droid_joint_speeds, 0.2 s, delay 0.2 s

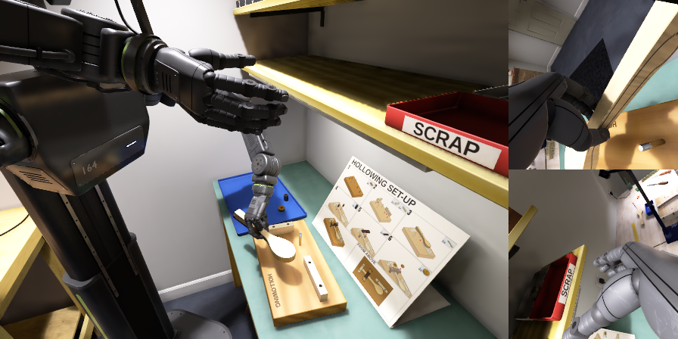R joints 143 40 -120 134 -133 69 22, 515 -80 646, 74 65 -16, 59 -75 -30, 81, tips 13 -10 103, 18 89 104, 3 90 105, -11 90 102, -24 88 86. L joints 53 60 -93 105 98 -36 -99, 393 173 147, 37 -12 -92, 48 87 8, 14, tips 13 -24 104, 21 -51 106, 6 -51 106, -8 -35 47, -19 -35 43. Torso joints 921. Base. Camera 619 -371 703, -34 80 -49, 93 35 -8

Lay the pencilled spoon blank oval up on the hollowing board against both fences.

[0.00, 0.00, 0.00, 0.00, 0.00, 0.00, 0.00, 0.00, 0.000, 0.000, 0.000, 0.000, 0.000, 0.000, 0.000, 0.000, 0.000, 0.000, 0.000, 0.000, 0.000, 0.000, 0.000, 0.05, -0.47, 0.17, -0.89, 0.35, -0.76, -1.04, 1.00, 0.000, 0.000, 0.000, 0.000, 0.000, 0.000, 0.000, 0.000, 0.000, 0.000, 0.000, 0.000, 0.000, 0.000, 0.000, 0.000, 0.000, 0.000, 0.00]
